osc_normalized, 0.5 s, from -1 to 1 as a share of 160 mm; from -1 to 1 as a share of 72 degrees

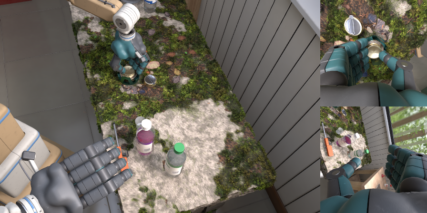R 580 -2 364, 32 88 -34, 47 16 87, 79, tips 0 -54 181, 43 51 184, 14 51 184, -14 51 184, -43 51 184. L 351 496 73, 0 0 -100, -46 -89 0, 30, tips 0 29 180, 43 -26 183, 14 -26 183, -14 -26 183, -43 -26 183. Camera 781 -204 1094, -19 49 -85, 89 45 7

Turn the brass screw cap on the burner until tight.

[0.000, -0.001, 0.000, 0.000, 0.000, 0.000, -0.03, 0.000, 0.000, 0.000, 0.000, 0.000, 0.000, 0.000, 0.000, 0.000, 0.000, 0.000, 0.000, 0.000, 0.000, 0.000, -0.002, -0.002, -0.034, 0.003, -0.002, -0.379, 0.86, 0.000, -0.053, -0.009, 0.000, 0.025, -0.004, 0.000, 0.029, -0.005, 0.000, 0.024, -0.004, 0.000, 0.024, -0.004]
